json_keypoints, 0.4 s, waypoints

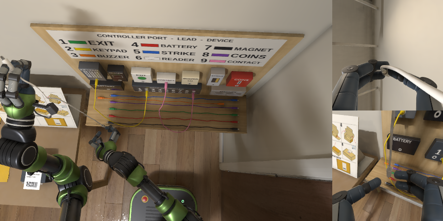R 534 272 181, 81 32 -49, 42 -90 10, 25, tips 0 -21 129, 12 20 130, -12 22 130. L 580 296 806, 52 -25 82, 85 7 -52, 0, tips 0 8 129, 12 -5 129, -12 -11 130. Base. Camera 394 -37 1268, 22 3 -98, 5 -100 -2
{"right": {"points": [436.7, 233.5, 239.6, 524.6, 292.3, 178.5, 543.4, 251.7, 183.0], "thumb": [0.0, -20.9, 128.6], "index": [11.5, 20.5, 130.1], "middle": [-11.5, 21.7, 130.1]}, "left": {"points": [518.0, 325.9, 707.6, 588.8, 296.8, 800.5, 571.8, 295.3, 810.9], "thumb": [0.0, 8.1, 128.6], "index": [11.5, -5.5, 128.7], "middle": [-11.5, -11.3, 129.6]}, "base": [0.0, 0.0, 0.000]}

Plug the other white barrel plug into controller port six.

{"right": {"points": [457.6, 241.4, 239.1, 545.9, 300.5, 178.7, 565.0, 259.2, 183.5], "thumb": [0.0, -21.7, 129.5], "index": [11.5, 21.2, 130.9], "middle": [-11.5, 20.8, 131.0]}, "left": {"points": [518.2, 326.0, 707.6, 589.2, 296.9, 800.4, 571.9, 295.4, 810.9], "thumb": [0.0, -2.6, 122.6], "index": [11.5, -2.5, 127.2], "middle": [-11.5, 4.9, 118.5]}}
